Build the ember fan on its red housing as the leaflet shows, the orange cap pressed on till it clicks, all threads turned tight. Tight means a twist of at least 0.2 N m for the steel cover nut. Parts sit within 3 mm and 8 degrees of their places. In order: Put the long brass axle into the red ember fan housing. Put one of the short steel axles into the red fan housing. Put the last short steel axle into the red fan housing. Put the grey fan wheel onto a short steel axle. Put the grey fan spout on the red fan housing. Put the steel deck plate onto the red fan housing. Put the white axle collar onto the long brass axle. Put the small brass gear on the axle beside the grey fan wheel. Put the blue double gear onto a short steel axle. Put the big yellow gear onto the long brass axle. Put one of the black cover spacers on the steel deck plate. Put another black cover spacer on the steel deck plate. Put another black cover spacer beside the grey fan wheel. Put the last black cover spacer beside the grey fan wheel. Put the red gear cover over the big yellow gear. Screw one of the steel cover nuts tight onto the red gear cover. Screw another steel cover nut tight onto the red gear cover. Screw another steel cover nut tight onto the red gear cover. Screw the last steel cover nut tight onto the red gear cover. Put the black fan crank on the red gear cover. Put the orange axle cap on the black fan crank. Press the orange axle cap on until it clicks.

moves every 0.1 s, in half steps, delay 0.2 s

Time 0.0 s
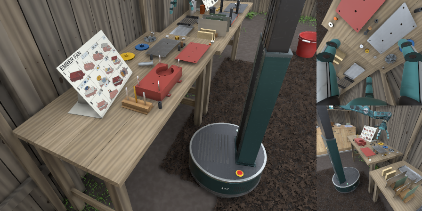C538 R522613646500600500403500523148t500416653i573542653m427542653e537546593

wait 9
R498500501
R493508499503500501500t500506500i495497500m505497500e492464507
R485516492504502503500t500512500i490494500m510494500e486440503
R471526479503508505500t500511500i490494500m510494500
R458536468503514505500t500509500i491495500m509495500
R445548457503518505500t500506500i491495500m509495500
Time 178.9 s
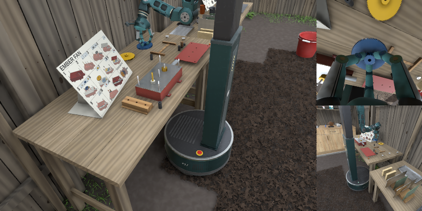C538 R464643585502600500557499582023t500481653i518510653m483510652e532600570

R528474398497474500500
R531476398497474500500
R531480398497476500500
R531484398497476500500
R532486397497474500500
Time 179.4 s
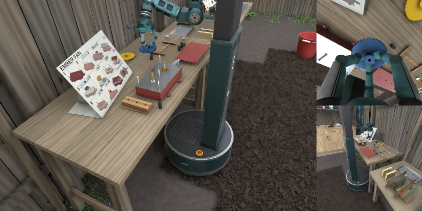C538 R472636558501600501536499593023t500481653i518510653m483510652e540600569

R532488397497472500500
R531492395497472500500
R530498396497472500500
R529506402499472501500
R524524426499478501500i485490492m512493494
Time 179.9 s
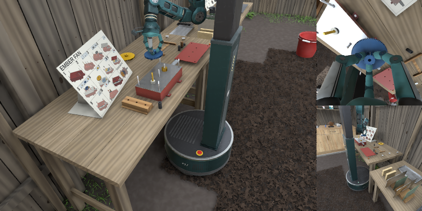C538 R481633530501600501511499599023t500481653i518510653m483510652e538600571

R516540453499486501500i485490492
R508540479497494500500i485490492
R503530494i485490492
R499516501i485490492
Ri485490492
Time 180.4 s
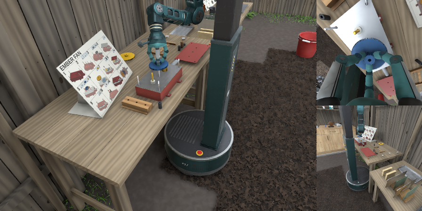C538 R486641516500600500497500600023t500481653i517510653m483510652e537600571

Ri485490492
Ri485490492
Ri485490492
R500504500500500503500i485490492
R501508499498500507500i485490492
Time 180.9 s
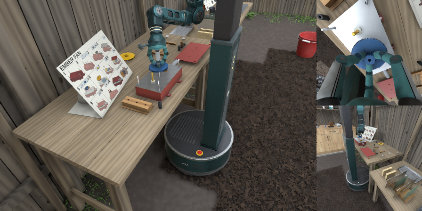C538 R485642516500600500497500600023t500481653i517510653m483510652e537600571

R503510500i485490492
R501510501i485490492
R500512500499500501500i485490492
R499512499i486490492
R500510500i486489492
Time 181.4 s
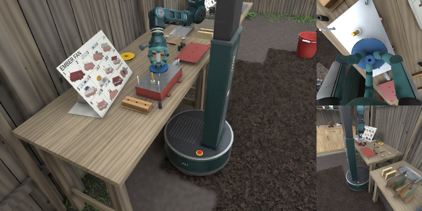C538 R486644516497600499497501600023t500481653i517510653m483510652e539600573

R500510500i486489492
R500512500i486489492
R500512500i486489492
R500510500i486489492
R500510500i486489492
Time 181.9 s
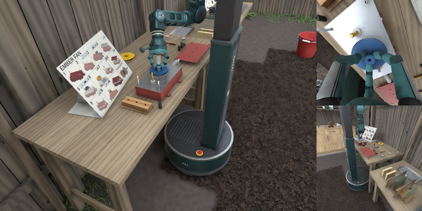C538 R485648516496600498497501600023t500481653i517510653m483510652e540600573

R500510500i486489492
R500510500i486489492
R500512500i486489492
R500512500i486489492
R500510500i486489492
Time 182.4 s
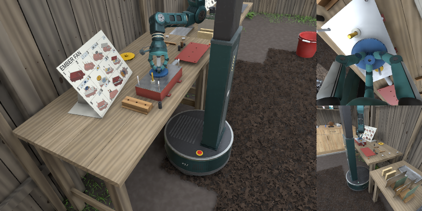C538 R485651516496600498497501600023t500481653i517510653m483510652e540600573

R500510500i486489492
R500512500i486489492
R500512500i486489492
R500510500i486489492
R500508500i486489492m512494494
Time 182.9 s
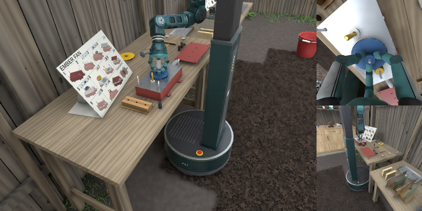C538 R486654516497600498497501600023t500481653i517510653m483510652e540600574

Ri486489492m512494494
Ri486489492m512494494
Ri486489492m512494494
Ri486489492m512494494
R500500500t500507497i491493496m508496497
Rt500501500i498499500m501499500
Rt500499500i501500500m499500500
